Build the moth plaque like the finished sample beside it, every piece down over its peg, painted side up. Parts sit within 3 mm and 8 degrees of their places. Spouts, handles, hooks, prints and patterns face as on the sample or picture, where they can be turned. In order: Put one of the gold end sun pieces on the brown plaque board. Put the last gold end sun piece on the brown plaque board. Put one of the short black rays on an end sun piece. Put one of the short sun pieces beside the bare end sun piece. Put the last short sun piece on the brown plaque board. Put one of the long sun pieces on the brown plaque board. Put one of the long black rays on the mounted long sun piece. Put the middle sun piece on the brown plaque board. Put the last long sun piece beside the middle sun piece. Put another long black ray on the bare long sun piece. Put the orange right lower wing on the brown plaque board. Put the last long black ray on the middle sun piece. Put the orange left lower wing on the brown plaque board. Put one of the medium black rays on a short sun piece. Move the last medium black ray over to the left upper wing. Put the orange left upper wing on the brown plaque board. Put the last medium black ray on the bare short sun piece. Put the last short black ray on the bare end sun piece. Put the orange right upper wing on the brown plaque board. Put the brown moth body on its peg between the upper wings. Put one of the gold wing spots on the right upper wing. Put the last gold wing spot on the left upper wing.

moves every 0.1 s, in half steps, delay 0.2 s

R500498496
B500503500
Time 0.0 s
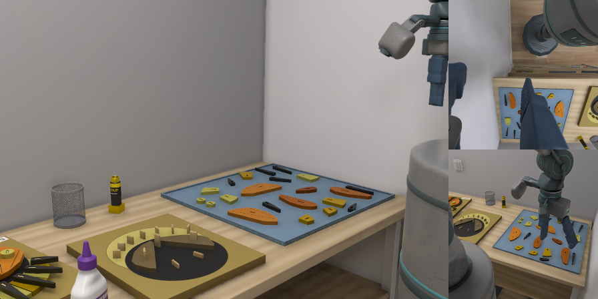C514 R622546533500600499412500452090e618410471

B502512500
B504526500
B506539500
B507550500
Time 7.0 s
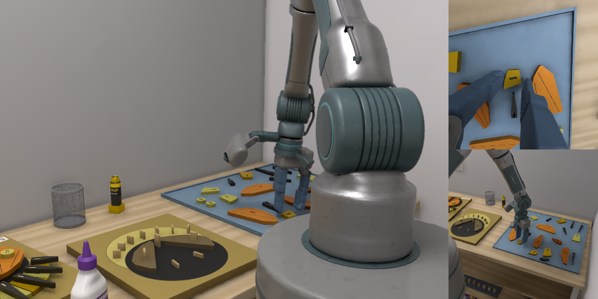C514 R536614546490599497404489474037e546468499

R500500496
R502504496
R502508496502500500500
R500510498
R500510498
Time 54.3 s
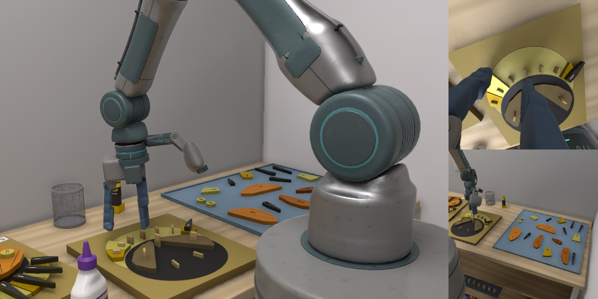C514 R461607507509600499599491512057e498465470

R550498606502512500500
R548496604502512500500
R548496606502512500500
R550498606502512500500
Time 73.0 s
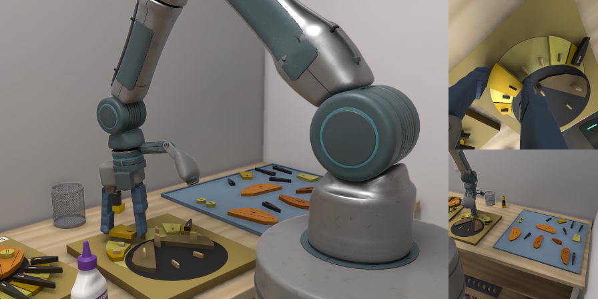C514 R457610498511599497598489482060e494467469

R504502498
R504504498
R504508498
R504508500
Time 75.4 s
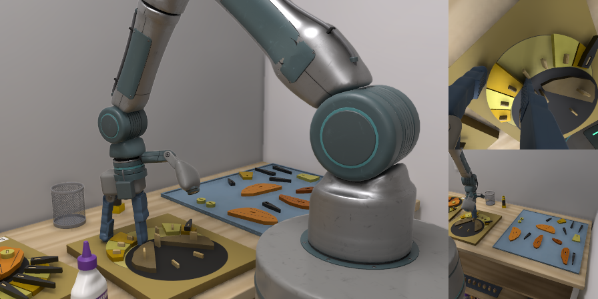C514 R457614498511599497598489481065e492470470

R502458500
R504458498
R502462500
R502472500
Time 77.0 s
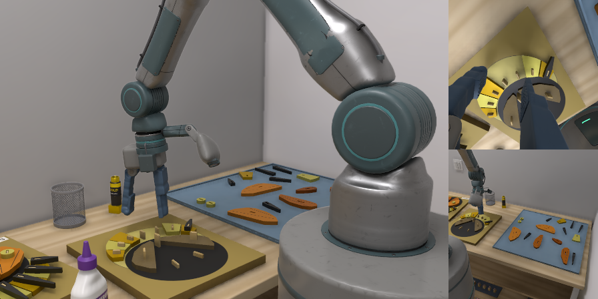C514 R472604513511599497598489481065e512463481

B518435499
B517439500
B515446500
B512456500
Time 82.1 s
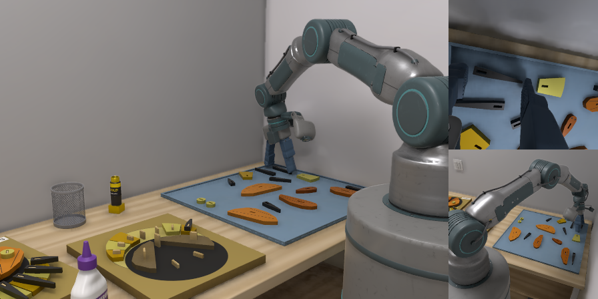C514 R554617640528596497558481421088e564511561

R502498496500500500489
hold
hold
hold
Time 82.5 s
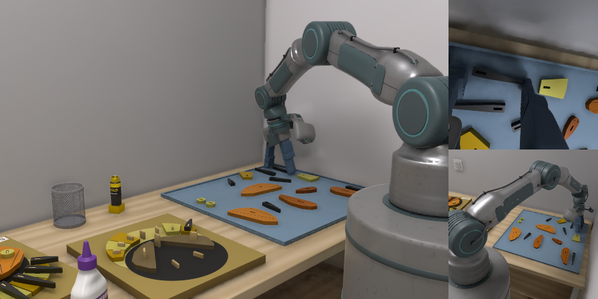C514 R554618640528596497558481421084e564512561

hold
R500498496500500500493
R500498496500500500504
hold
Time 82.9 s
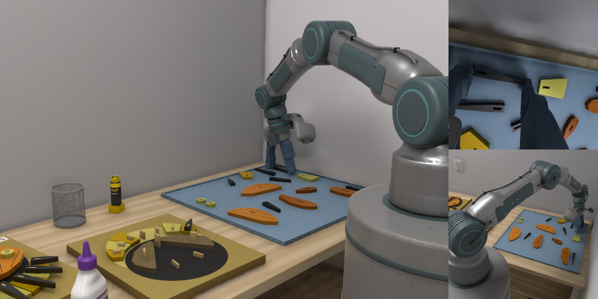C514 R554618640528596497558481421083e564512561

hold
hold
hold
R497492492500502500500
R493486485500506500500
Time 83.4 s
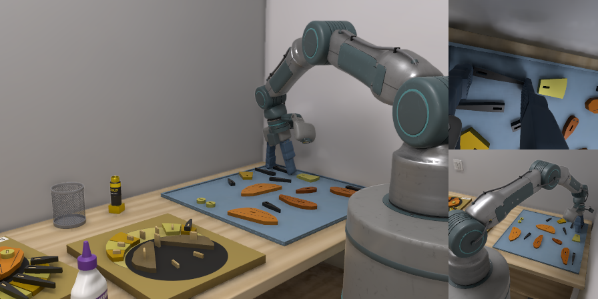C514 R554618640528596497558481421083e564512561

R483474465500514500500
R473466444500524500500
R458458418500534500500
R446458399498544500500
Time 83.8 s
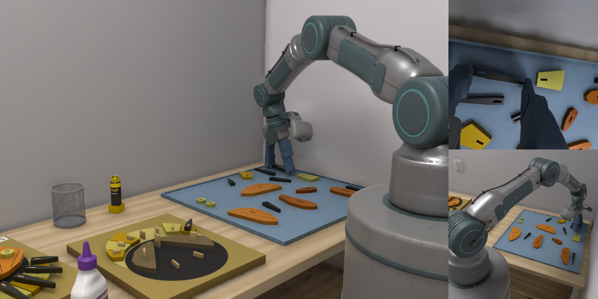C514 R550613632527596494548481414083e563505559

R435458387498548500500
R431462386498550500500
R427470386498550502500
R425480388498552502500
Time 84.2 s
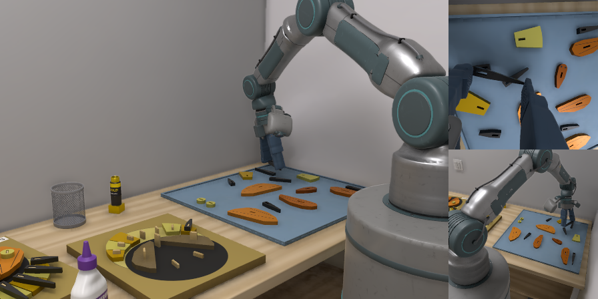C514 R538606611524596486517482403083e558491550

R426488390498552502500
R424494391498552502500
R422498393498552502500
R418498395498552502500
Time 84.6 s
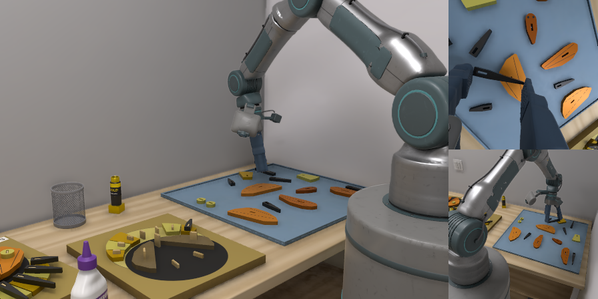C514 R525604592519596480487482403083e552482541

R416498399498550502500
R417498401498550502500
R415498403498550502500
R415498407498552502500
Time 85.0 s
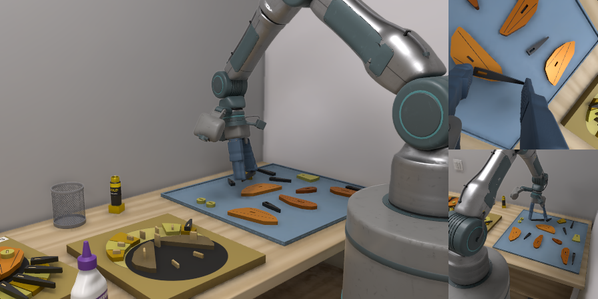C514 R506604570510596474450482415083e546478533

R415498409498552502500
R416498413500552502500
R414496416500550502500
R414498418500550502500
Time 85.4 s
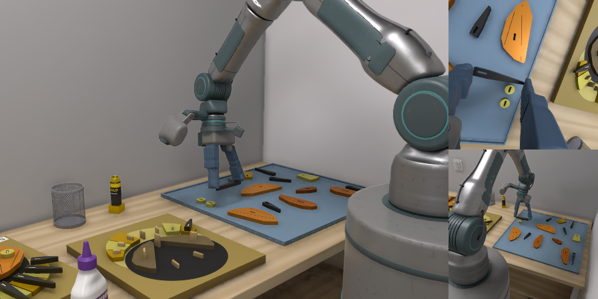C514 R492604554501596472427482435083e540475524

R414498422500550504500
R417498423500550504500
R419496427498550502500
R419496429498552502500
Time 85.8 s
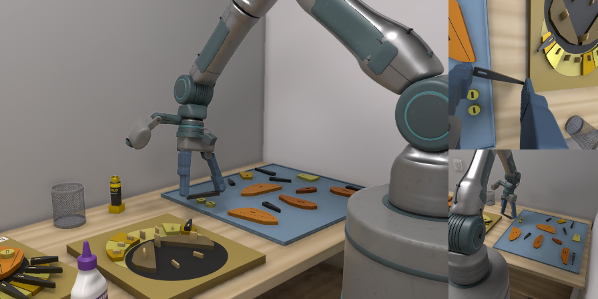C514 R474604538492596474409482463083e534474515

R419496433500550502500
R423496433500550502500
R426496435500550502500
R428496438500550502500
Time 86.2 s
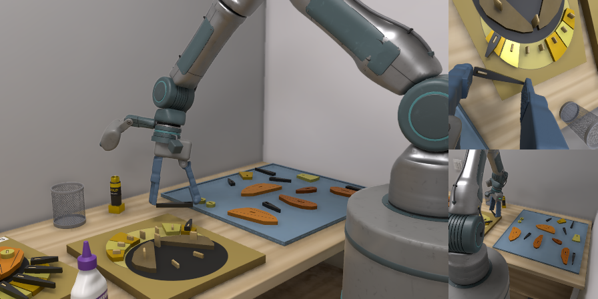C514 R458604525483596479402482497083e528474506

R430498440500550502500
R435500444500548502500
R447506453500540502500
R461512465500530500500
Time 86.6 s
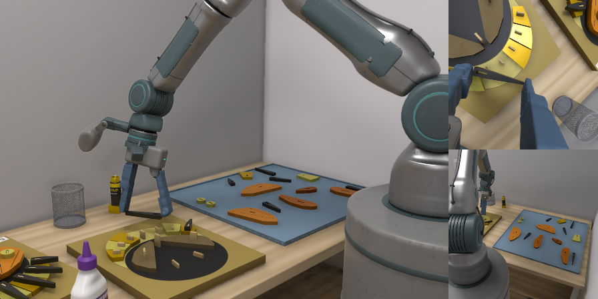C514 R443604513477596486407482531083e522475497

R478512480500520500500
R489510489
R500504496500504502500
R502500498
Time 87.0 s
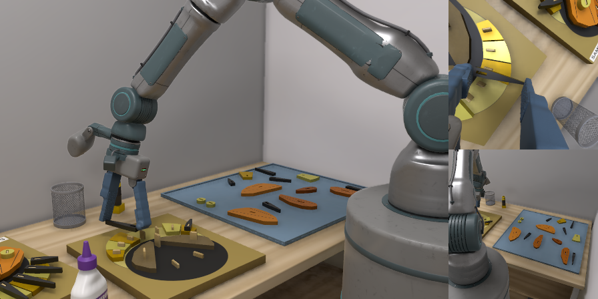C514 R437607508475596490413482545083e519478493

hold
hold
hold
R502502500
R500506500
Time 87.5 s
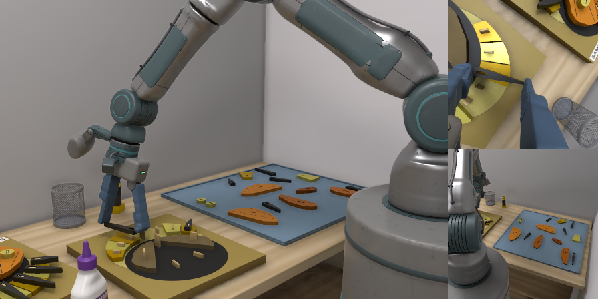C514 R437608508475596490413482546083e519478493

R498508500500502500500
R500504500
R502502500
hold
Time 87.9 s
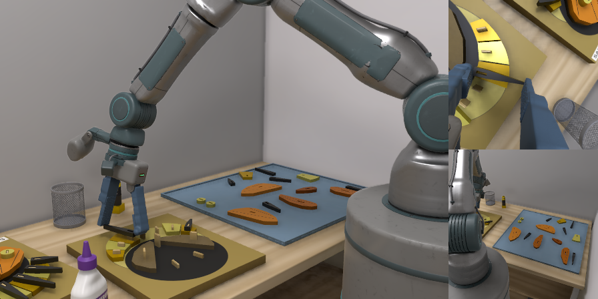C514 R437610508475596491413482546083e518480493

R502500500
R502500500
R502502500
R504504500
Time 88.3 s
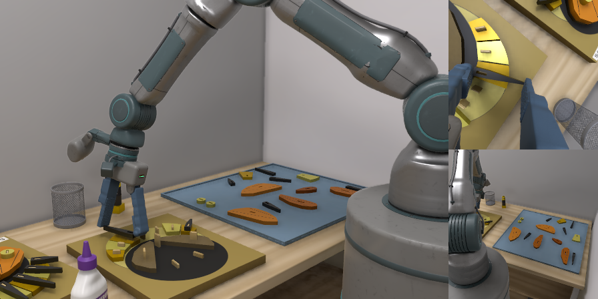C514 R437610508475596491413482546083e517480494

R504504500
R504504500
R504504500
hold
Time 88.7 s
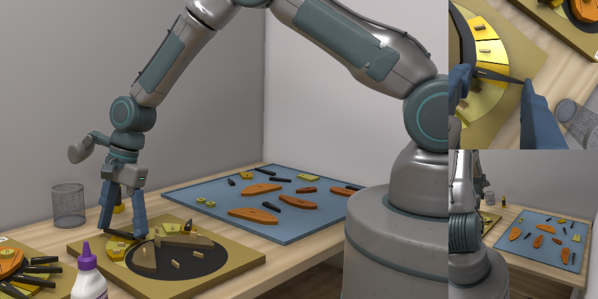C514 R437611508475596491413482547083e517481494

hold
R504498500502500500510
R504498500502500500505
hold
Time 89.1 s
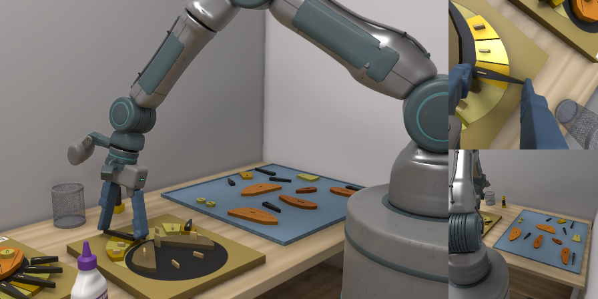C514 R437612508475596491413482547085e517481494

R504498498
hold
hold
hold
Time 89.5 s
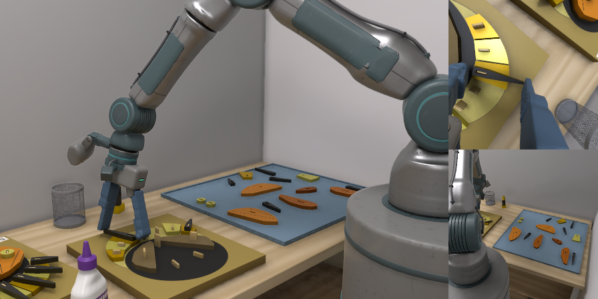C514 R437612508475596491413482547088e517481494

hold
R504494498
R504490498
R504484500
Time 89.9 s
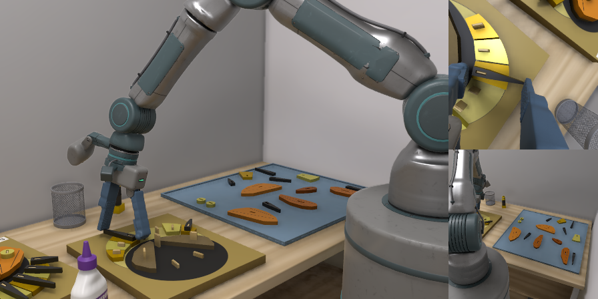C514 R437612508475596491413482547088e517481494

R506476503
R513472511
R526470526
R542474544502502498500
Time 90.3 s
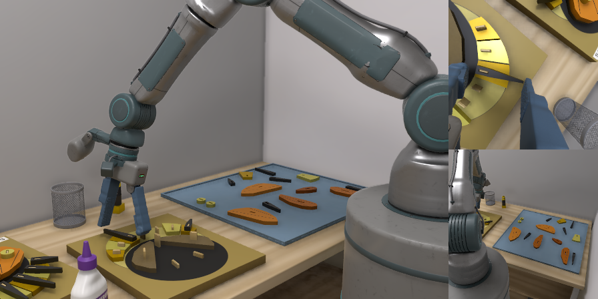C514 R438608509475596491413482546088e518479494

R560482563502504498500
R571490576502506498495
R580496583502508496500
R582498585504506496500
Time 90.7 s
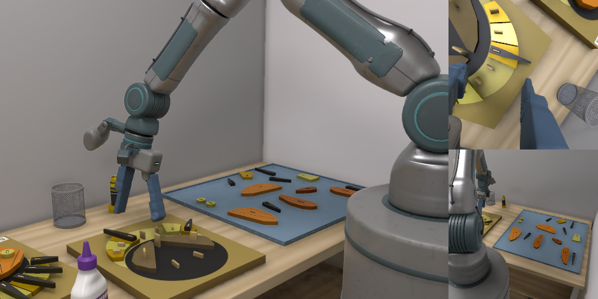C514 R448605520476597493414482548088e525474499

R582498585504506496500
R582498585504506496495
R582496585504506496500
R582498583504506496500
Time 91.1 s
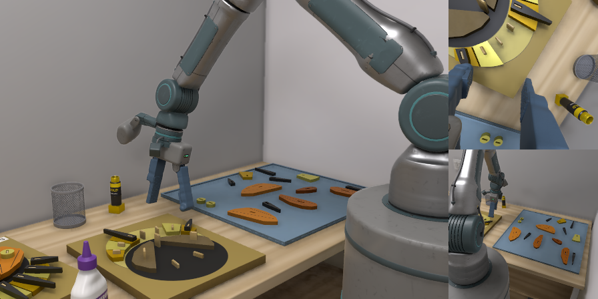C514 R463605537478597495416483552078e532470508

R582498583504506496500
R582498583504508496496
R584498585504506496500
R584498585504506496500
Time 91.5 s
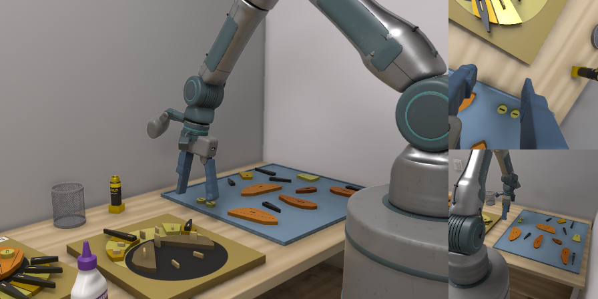C514 R481605556480598498418485556074e540469516

R584498583504506496500
R582498583504508496493
R584498583504506496500
R584498583502506496500
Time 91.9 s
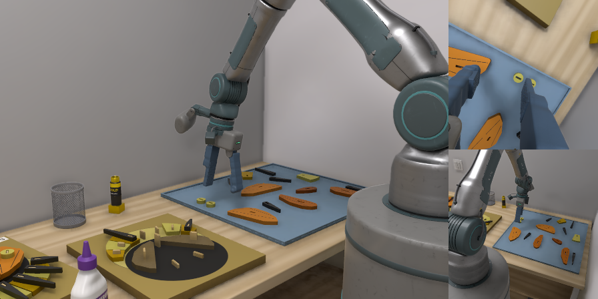C514 R496605571482598500420485558067e548468524

R584496583502506496500
R582496583504508496500
R584498581504506496500
R584498581504506496500
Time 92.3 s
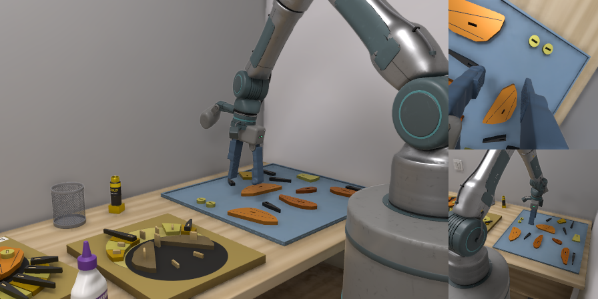C514 R512605587485599502422487562067e556470532

R584498583504506496500
R582498581504506496500
R584498581504506496500
R584500579504506496500
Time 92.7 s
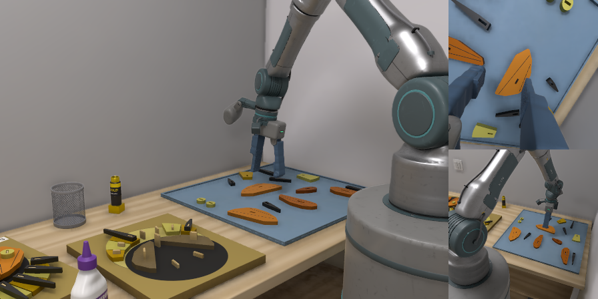C514 R530605606487599504425488565067e565473540

R584506581504508496500
R582516579502508496500
R580522579504506496500
R573528572504504496500
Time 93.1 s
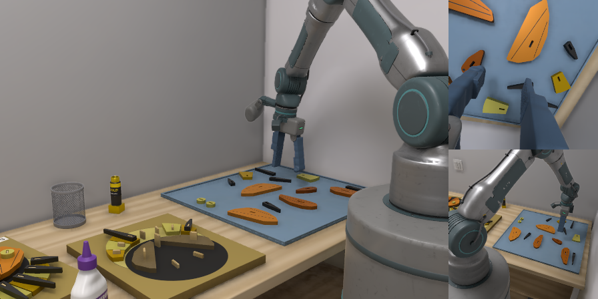C514 R547608622490599505428489568067e573479548

R561530557504504496500
R546526540502504496500
R526518524
R511510509
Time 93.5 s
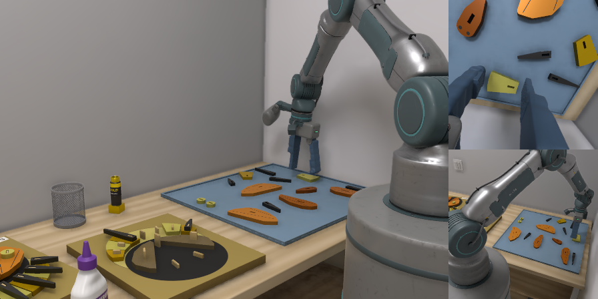C514 R558613633492599506429490570067e578488556

hold
hold
hold
hold
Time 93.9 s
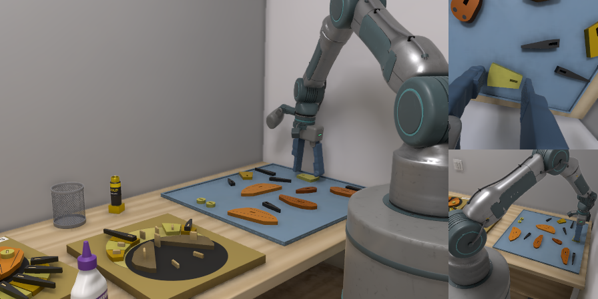C514 R559615634493600507429490570067e579490557

R500500496
R501504494500502500500
R501510494
R500516496
R500514498
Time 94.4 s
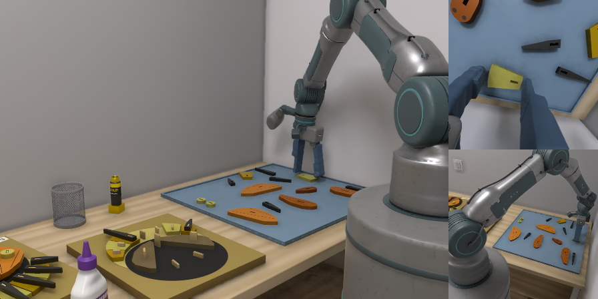C514 R560616634493600507430490571067e579491557

R500510498
R500502498
R500500496502500500487
hold
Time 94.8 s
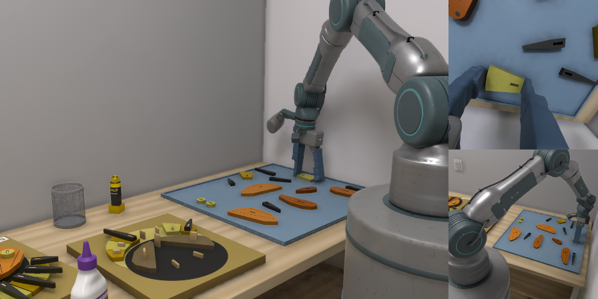C514 R560619634493600507430490571067e579492558

hold
hold
hold
hold
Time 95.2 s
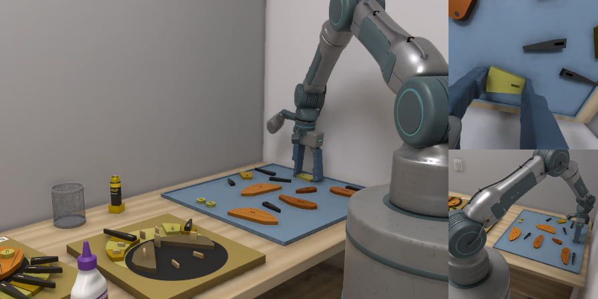C514 R560619634493599507430490571062e579492558

R495492494500498500500
R491486487500494500500
R475474470500482500500
R459468452500470500500
R439460429500456500500
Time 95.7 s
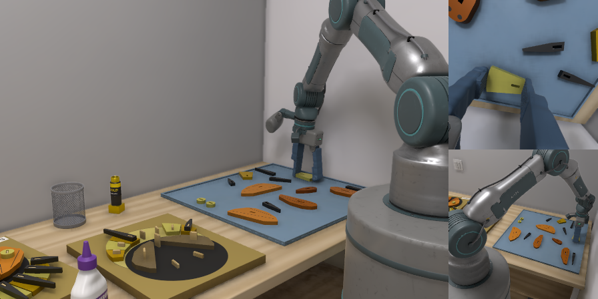C514 R557616630492599507424490565062e578490556

R428460412498446498500
R419460401498440498500
R418466397498438500500
R420474397498436500500
